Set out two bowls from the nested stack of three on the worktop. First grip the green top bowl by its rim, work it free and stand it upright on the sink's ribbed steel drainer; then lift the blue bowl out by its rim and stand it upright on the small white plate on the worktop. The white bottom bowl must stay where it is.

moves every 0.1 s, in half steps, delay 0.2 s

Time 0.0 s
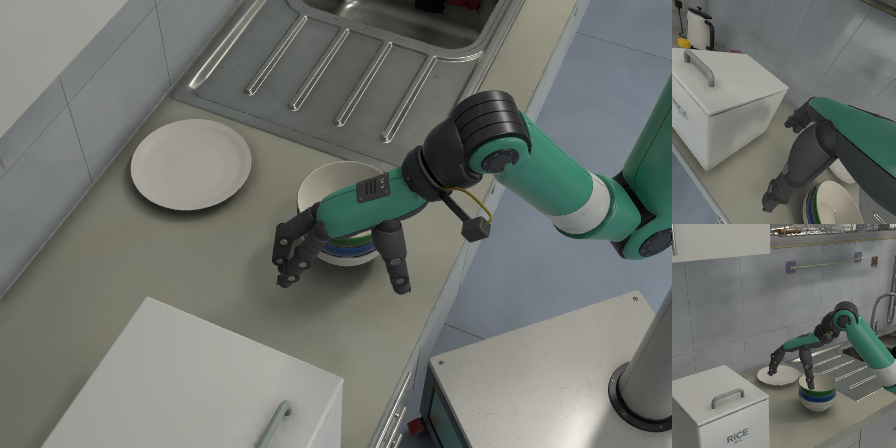C553 R509734406489599489401489505119t521486652i530630654m506630655

hold
R498500506500498502500t500506501i500494501m500494500
R497500516500496502500t500511501i500489501m500488500
R498500532500492504500t500512501i500488500m500488500
R499502546500490506500t500512500i500489500m500488500
R502504560503488510500t500512500i500489500m500488500
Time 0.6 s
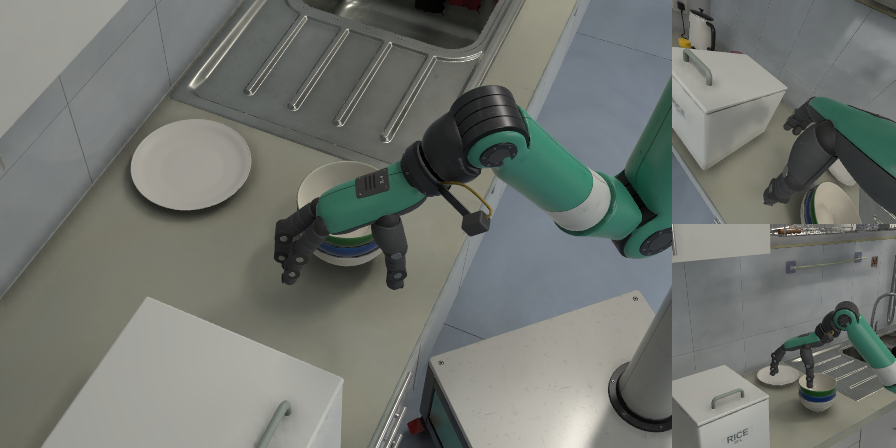C553 R509734410487599489401487501102t522497653i530618655m506620654

R505506572503484512500t500512500i500488500m500488500
R511510579503484512500t500512500i500489500m500488500
R517512581503486512500t500511500i500488500m500488500
R527514578503490512500t500510500i500488500m500488500
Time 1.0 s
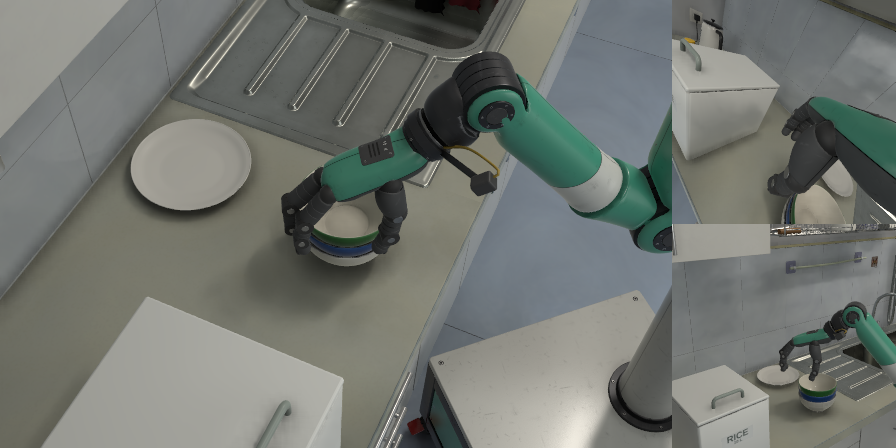C553 R509735425481597488403479490073t521511653i530604655m506605655

R533516578505492512500t500509500i500490500m500490500
R539518576505494512500t500507500m500495500
R543520571503496510500t500502500m500497500
R548522569503498510500t500503500
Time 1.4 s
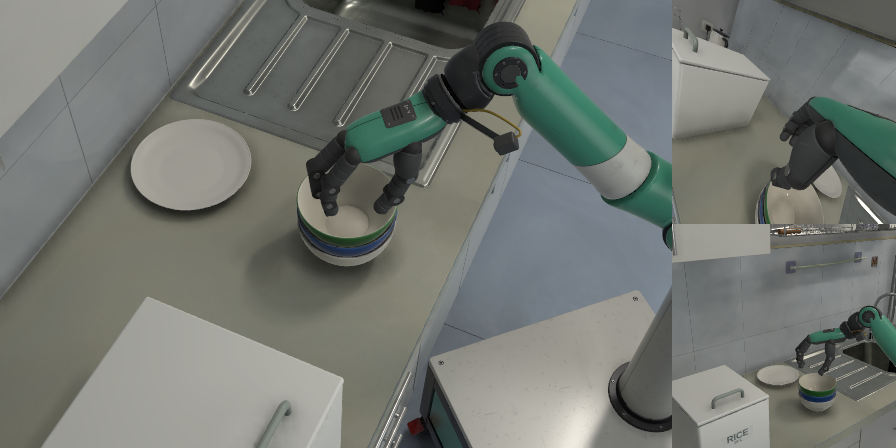C553 R516739443472595488406470482049t521523653i530591655m506592655

R552524567505498510500i500497500m500498500
R554524561504500508500t500508499i500494499m500496499
R554522557502502506500t500501500i500501500m499500500
R551522549502502506500t500499500i500503500m500501500
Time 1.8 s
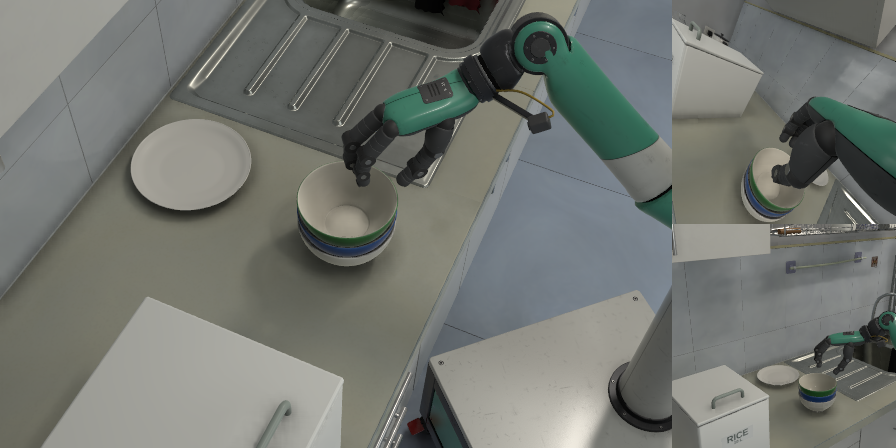C553 R527743458464593489410462480042t521527653i530588654m506589654

R543520539502502504500
R532514528i500501500
R521510519502500500500
R513508511
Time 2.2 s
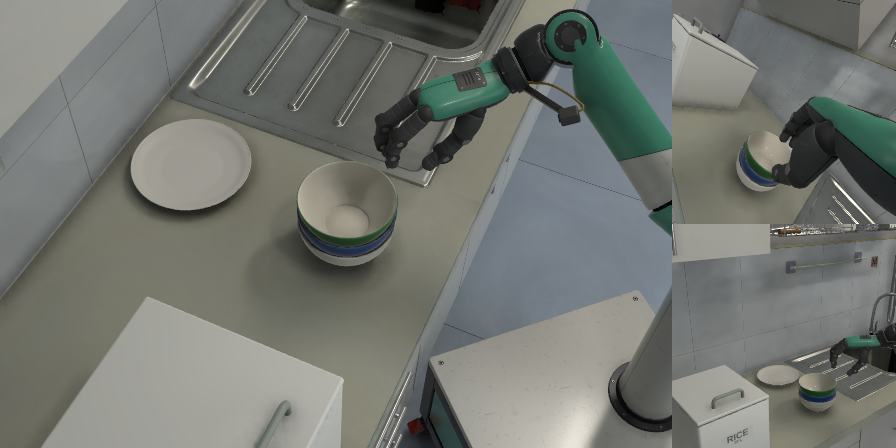C553 R536747467459591490411458481044t521526653i530591655m506590654

hold
R502500502
hold
R500500500
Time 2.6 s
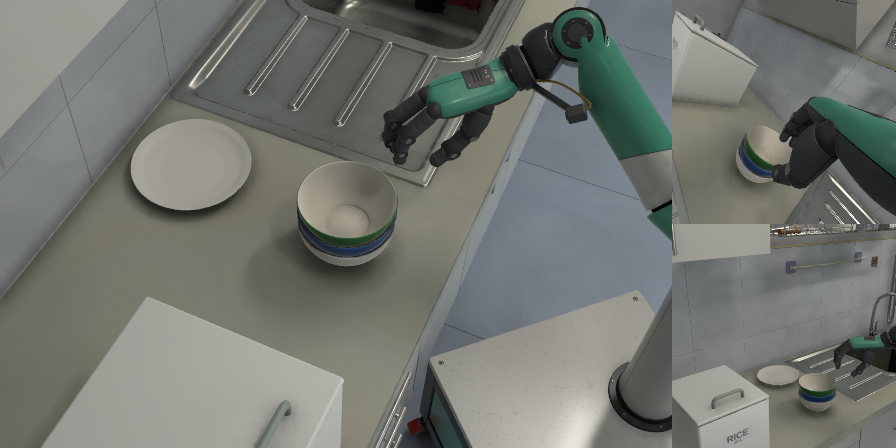C553 R538748469459591491411458481044t521526653i530591655m506590654

hold
Rt500501500
R496508498t500506500i500494500m500494500
R490520497t500511500i500489500m500489500
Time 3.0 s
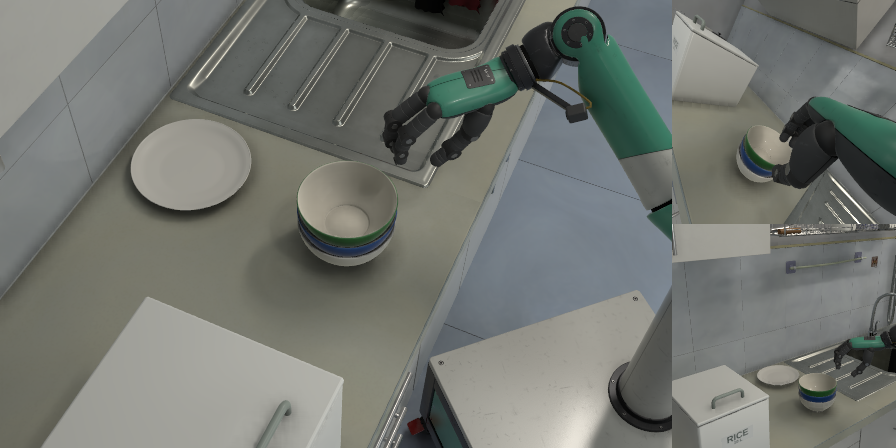C553 R538748469459591491411458481044t521526653i530591655m506590654

R480536495t500505500i500497500m500499500
R469552492t501514497i500492498m500496499
R469558492t500502500i500497500m500497500
R476558494t500504499i500496499m500497499
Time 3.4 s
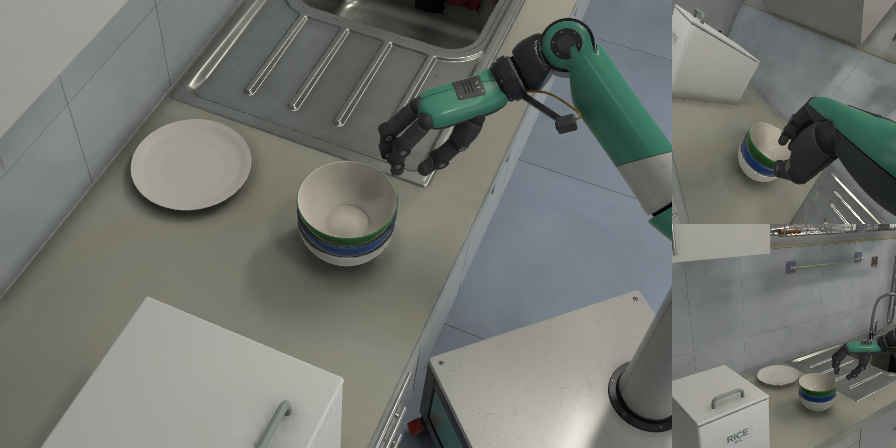C553 R533756467460591491411459481028t522536653i530583654m506585654

R482550497t501513496i500490497m500494498
R490538499t500499500i500499500m500499500
R496522498t501507499i500496500m500497500
Rt499490503i500505502m500501501
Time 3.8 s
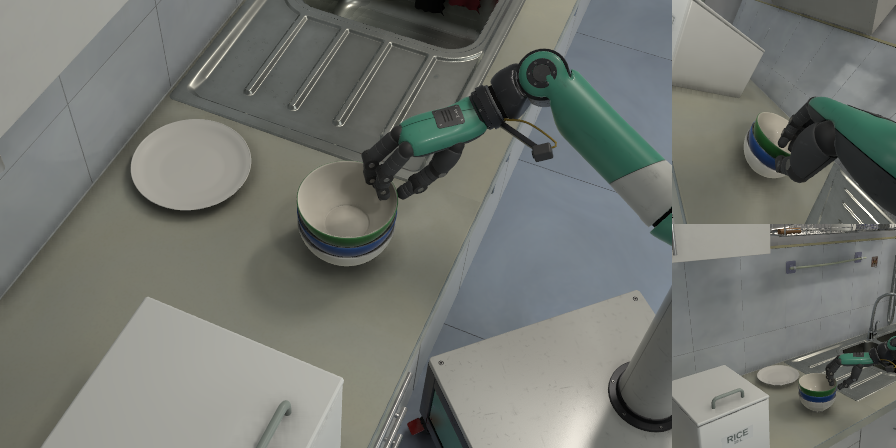C553 R529767466460591491411459481010t522546650i530574652m506578653

Rt500499500i500501500
Rt499492502i500504501m500501501
Rt500497501m500501501
Rt500502501i500498501m500496501
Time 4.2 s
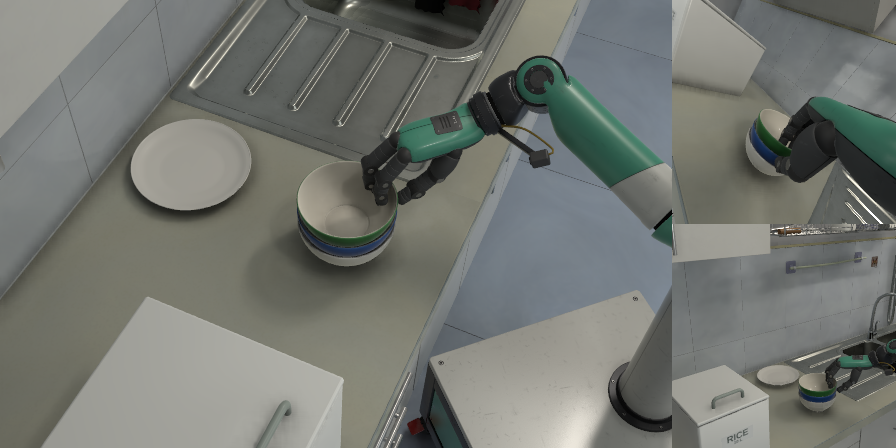C553 R529768466459591491411458481018t522540652i530577654m506579654

Rm500495500
Rt500505500i500495500m500494500
Rt500504500i500495500m500494500
Rt500504500i500495500m500495500
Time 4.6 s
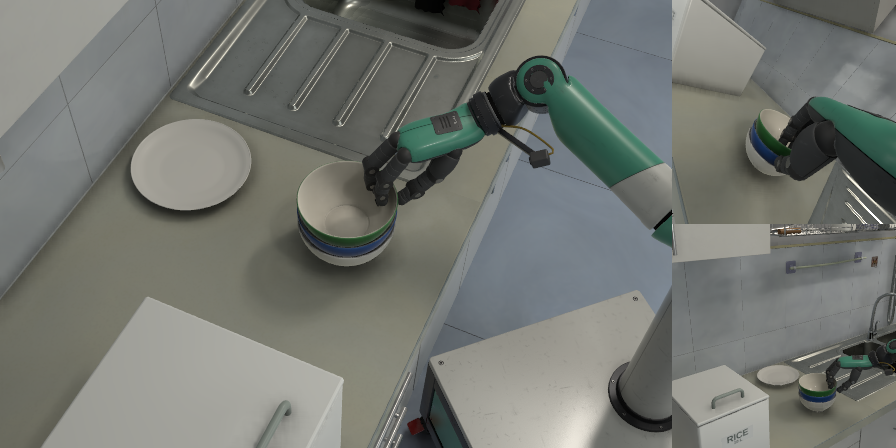C553 R529768466459591491411458481013t522541653i530575655m506575655

Rt500499500i500495500m500499500
Ri500494500
Ri500494500
Rt500507498i500496498m500496498
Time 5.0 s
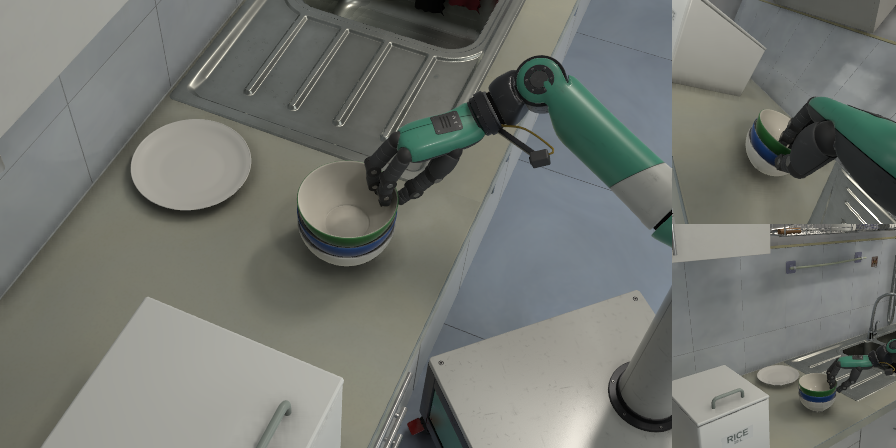C553 R529768466459591491411458480010t522541653i530570655m506573655

Rt501518495i500490495m500493497
Rt503527491i499485493m500491496
Rt503528489i499483492m501490495
Rt503528489i499482492
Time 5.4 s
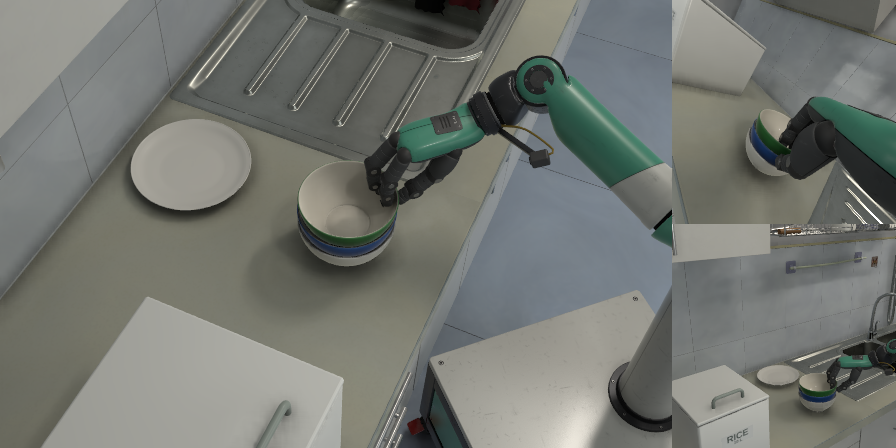C553 R529768466459591491411458481005t521544653i530568654m506571654

Rt504529488i500480491m501488495
hold
Ri498480491m500489495
R500494500500500502500
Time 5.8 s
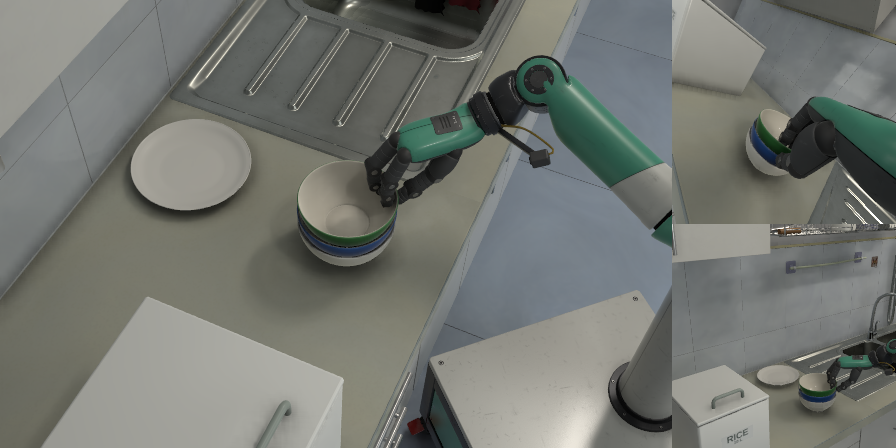C553 R529768466460591491411459481004t522545653i533567654m506571655

R500486500498500506500
R502470502499500508500
R502454502499500508500
R500446500499502508500
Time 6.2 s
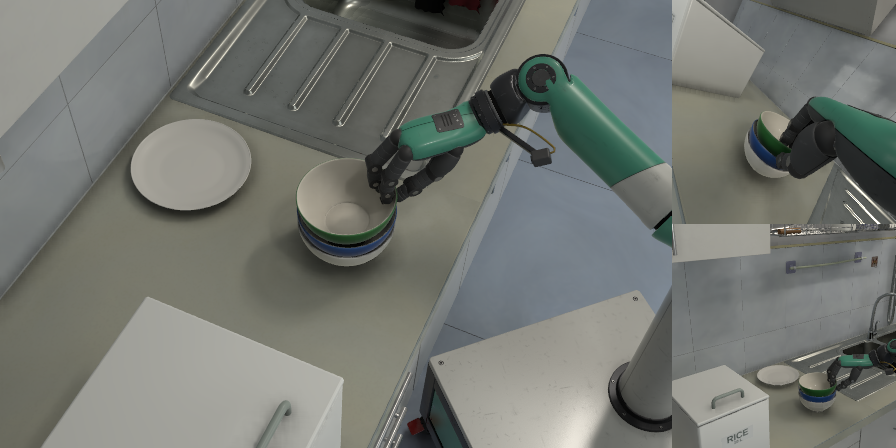C553 R529765466457590491412456481004t521545652i529569655m506571655

R500444500499500508500
R502452500498500506500
R500464500
R500480500
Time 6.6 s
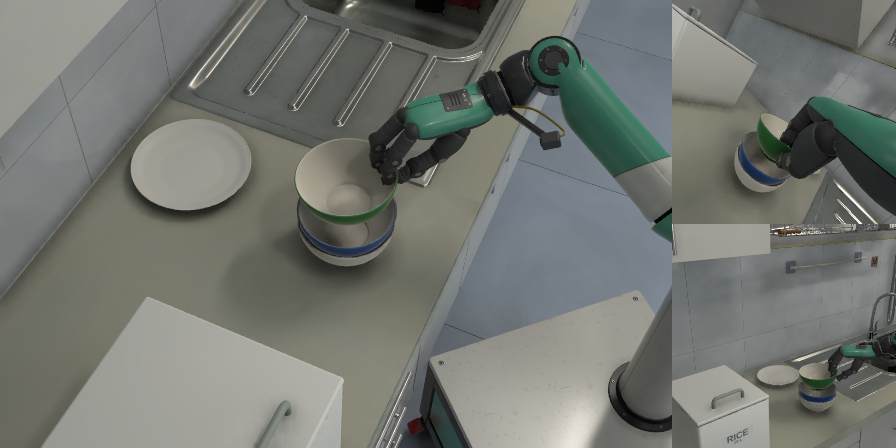C553 R529753467453588490414452482004t521546652i529569655m506571655

R500492500
hold
hold
R500498502498500504500
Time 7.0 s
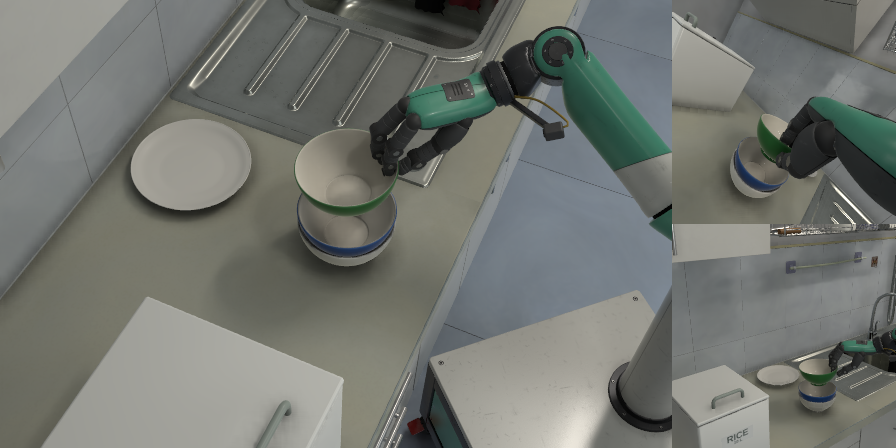C553 R529751466453588490414452482004t521546652i529569655m506571655

R499496514498504504500
R498496528500510502500
R497496546500518502500
R496496562500526502500
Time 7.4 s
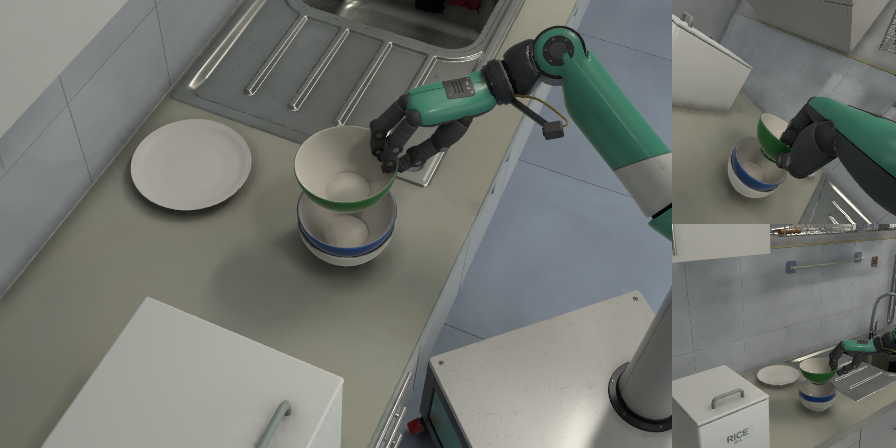C553 R529750470452587491414451485004t521546652i529569655m506571655

R493498579502532502500
R491500587502534502500
R492504591500536502500
R494506591502538502500
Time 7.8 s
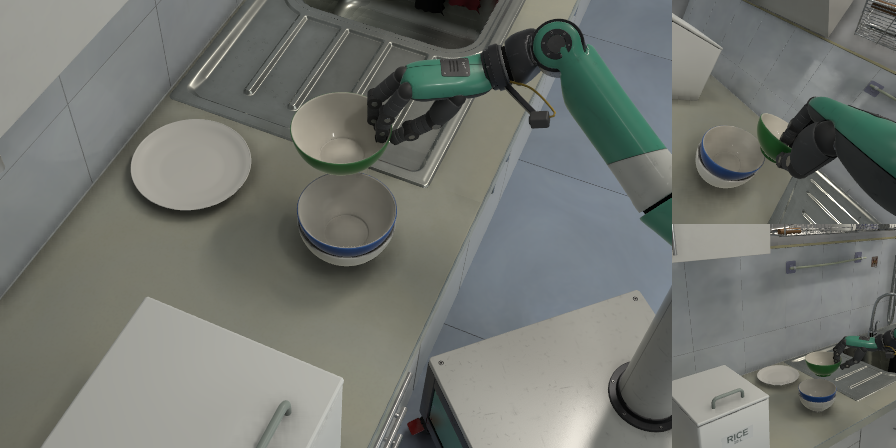C553 R527751487451587502413451504004t521546652i529569655m506571655

R494510591502538502500
R492514591502536502500
R490518593504536502500
R490522591504538502500
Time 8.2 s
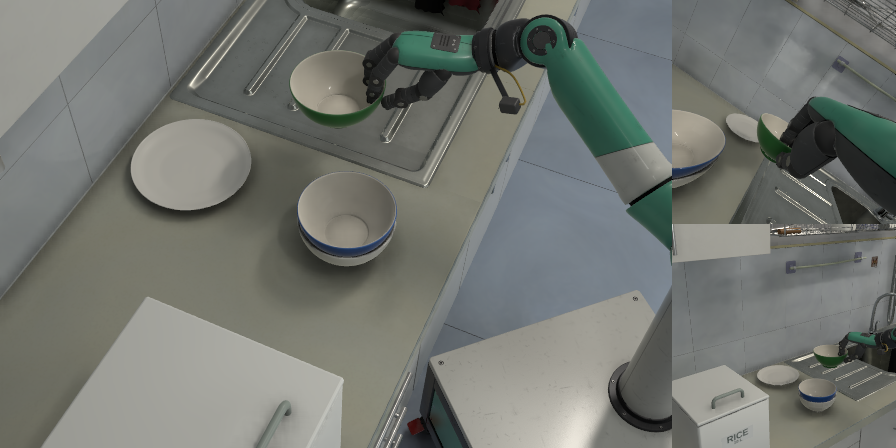C553 R525754508453587515418451528004t521546652i529569655m506571655

R492528591502538502500
R492532593502538502500
R490536591504536502500
R489542585504534502500t503527489i500478490m501488494
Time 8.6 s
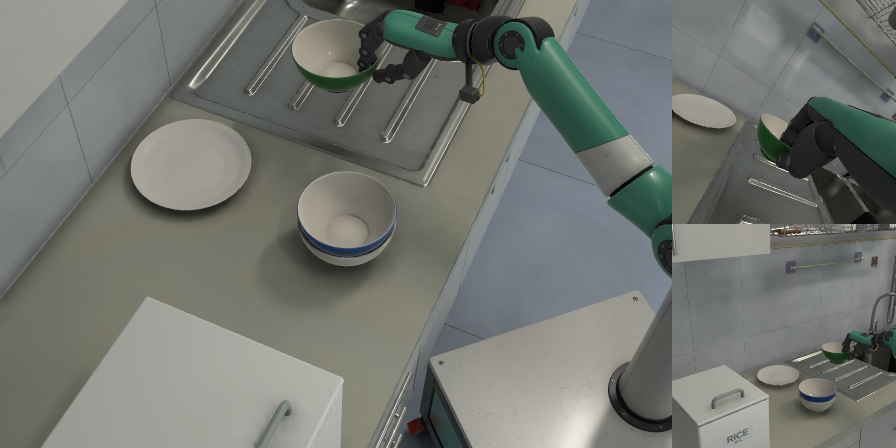C553 R523760529459587528429451550004t521546652i529569655m506571655

R492556569504528502500
R495566546504520502500
R497562522504512502500
R499550508
